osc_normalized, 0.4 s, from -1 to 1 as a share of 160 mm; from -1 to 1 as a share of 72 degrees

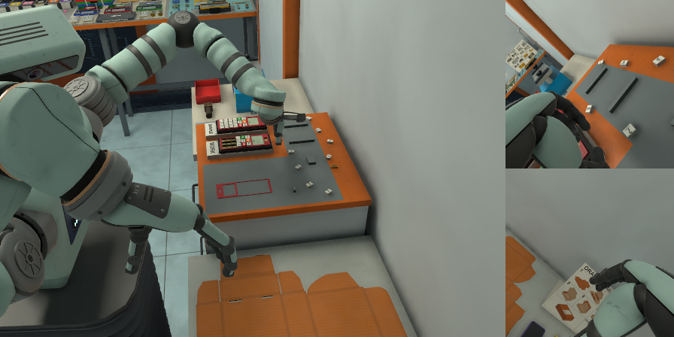R 365 -376 1307, 0 0 -100, 100 0 0, 81, tips 13 -10 103, 18 89 104, 3 90 105. L 521 356 973, 6 0 -100, -10 -100 0, 14, tips 14 -21 91, 14 -58 91, 6 -36 62. Base. Camera 447 -695 1666, 0 80 -60, 100 -2 -4

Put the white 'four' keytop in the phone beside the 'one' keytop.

[0.000, 0.000, 0.000, 0.000, 0.000, 0.000, -1.00, 0.000, 0.000, 0.000, 0.000, 0.000, 0.000, 0.000, 0.000, 0.000, 0.623, -0.110, -0.103, 0.000, 0.013, -0.160, 0.65, 0.000, 0.000, 0.000, 0.000, 0.007, 0.000, 0.000, 0.000, 0.000, 0.000, 0.000, 0.000]
